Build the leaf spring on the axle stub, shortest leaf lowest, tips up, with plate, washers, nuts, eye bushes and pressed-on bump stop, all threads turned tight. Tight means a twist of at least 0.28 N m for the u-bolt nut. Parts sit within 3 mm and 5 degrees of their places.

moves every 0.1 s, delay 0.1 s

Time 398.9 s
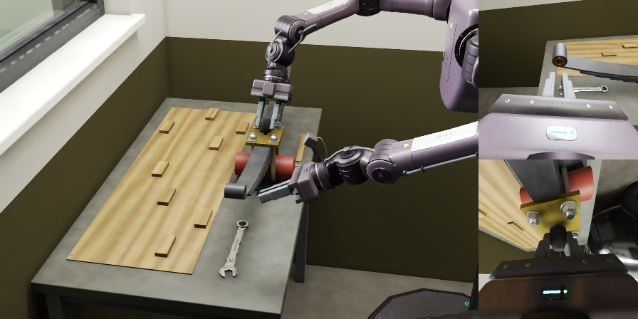C528 R518706669480583448594500465032e596631741 L514695559410543511519516597013e633629515

R501503502
R502503502
R502503501
R502503500
R501500501
R502499501
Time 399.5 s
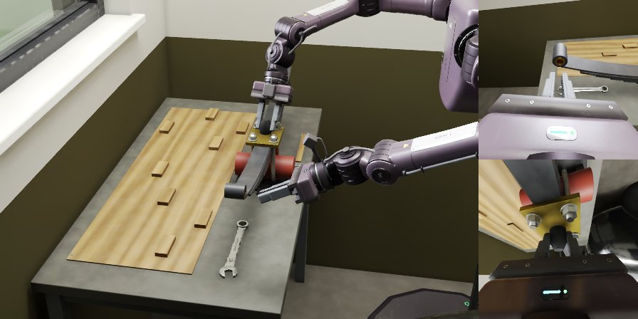C528 R518707669480583448593500465032e597632742 L513695559410543511519516597013e634629515

R502501501
R502503501
R501505501
R501506501
R501507501500501500500
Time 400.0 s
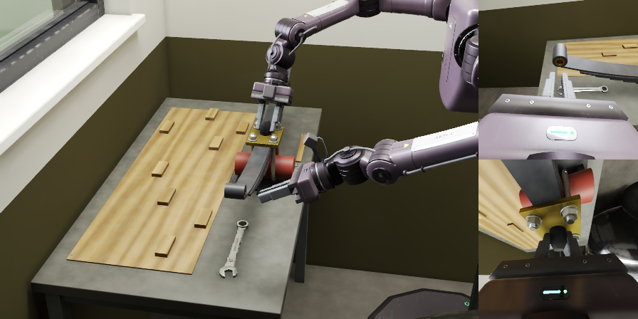C528 R518708669480583448594501465032e597632742 L514695559410543511519516597013e634629515

R502508502
hold
R502507502501500500500
R502507502500500500500
hold
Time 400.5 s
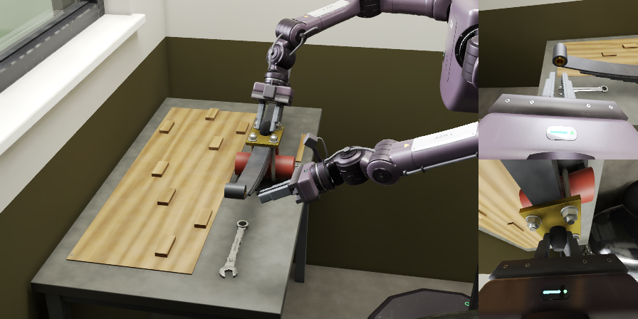C528 R518708669479582447593501464032e597633742 L514695559410543511519516597013e633629515

R502506501
R501500501500500500500
hold
hold
hold
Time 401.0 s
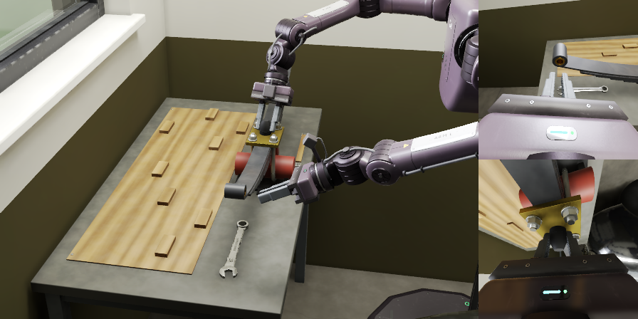C528 R518708669479582446593500465032e597633743 L513695559410543511519516597013e634629515

hold
R501501501
R501503501
R501506501501500500500
R501508501
R501511501501500499500
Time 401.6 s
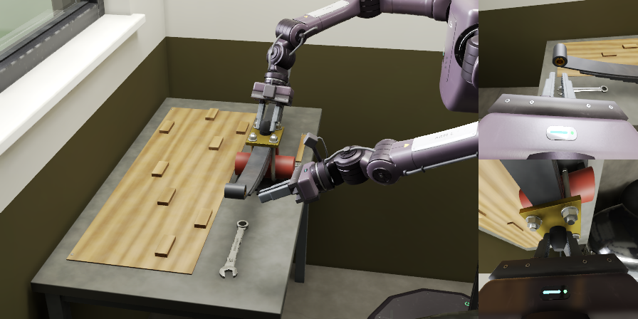C528 R518708669479582446593501464032e597633742 L514695559410543511519516597013e634629515

R501513501
R501516501502500499500
R501518501
hold
R501518502
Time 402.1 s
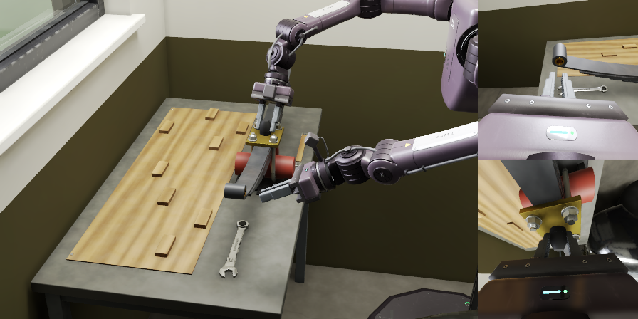C528 R518708669479582446594501465032e597633741 L514695559410543511519516597013e633629515

hold
L499500501
hold
R501515502
R501512502
R501510501502501499500
R501507501
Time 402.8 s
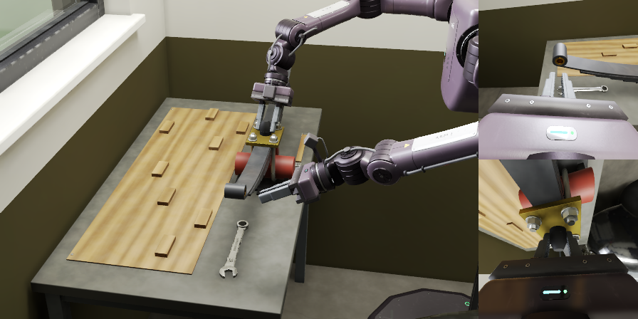C528 R518708669479582446594501465032e597634741 L514695559410543511519516597013e633629515

R501505501
R501502501
R501500501
R501498501
hold
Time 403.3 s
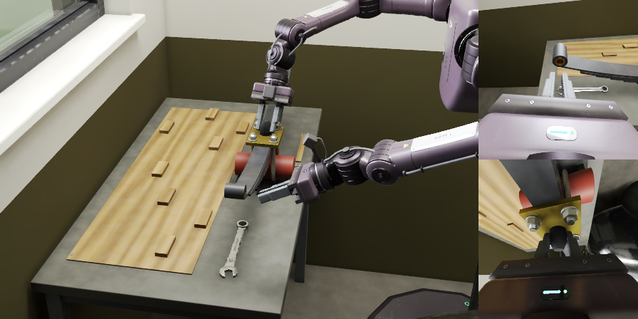C528 R518708669479582447593501464032e597633742 L513695559410543511519516597013e633629515

hold
hold
R501500501501500500510
hold
hold
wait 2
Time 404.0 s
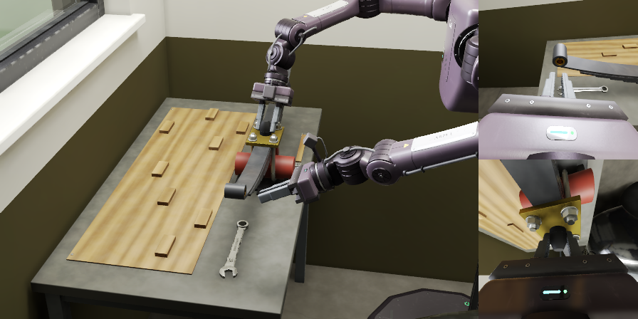C528 R518708669479583448593501464039e597633742 L513695559410543511519516597013e634629515

hold
hold
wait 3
R501500502
hold
hold
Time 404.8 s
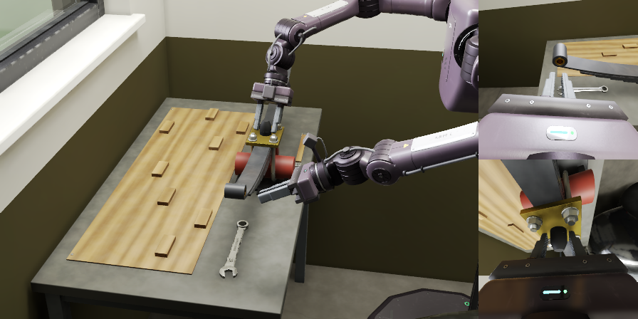C528 R518708669479583448593501464042e597633742 L513695559410543511519516597013e634629515

R502499501
hold
R502497501 L502498500500500500524
R502486501 L505493494
R503472501499500500516 L508486487500500500540
R510462507 L511480480500500500540
R518460515500500500518e514480517 L513476477500500500540
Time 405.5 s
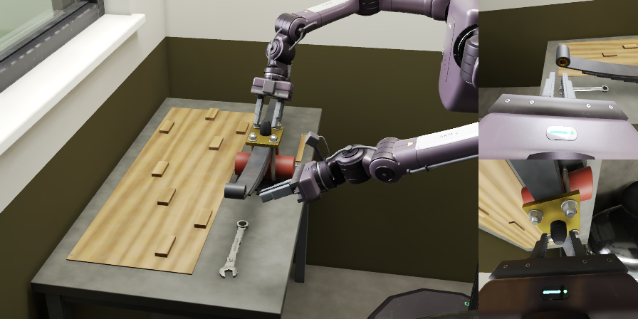C528 R518702670479583448593501464042e597631743 L515692556410543511519516597013e639629515

R525462522 L513475476500500500536
R529469525 L512477478
R525477521 L510482483
R518483515 L507487487
R509491507 L503493493
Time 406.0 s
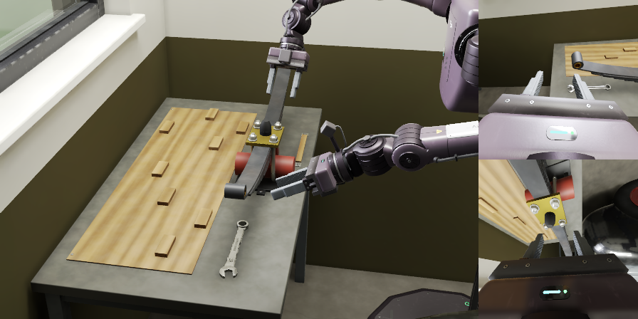C528 R530684680479583448593501464060e609623756 L521681544410543511519516597060e654629517

L501498498
hold
R501500501
hold
hold
